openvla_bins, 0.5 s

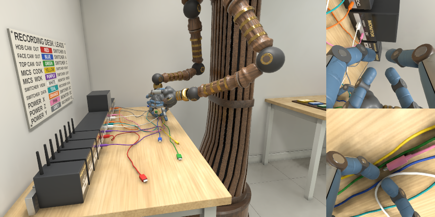R -32 59 1470, 3 97 25, -92 12 -36, 12, tips 0 -16 163, 144 0 159, 0 16 163, -146 0 158. L -80 -60 1221, -91 8 40, -39 -50 -77, 30, tips 0 25 179, 25 0 179, 0 -25 179, -25 0 179. Base. Camera 436, -3 -97 -25

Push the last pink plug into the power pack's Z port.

128 136 130 128 127 127 17 128 127 128 128 128 128 128 130 128 128 128 128 128 128 128 128 128 128 40 128 128 128 128 128 128 128 128 128 128 128 128 128 128 128
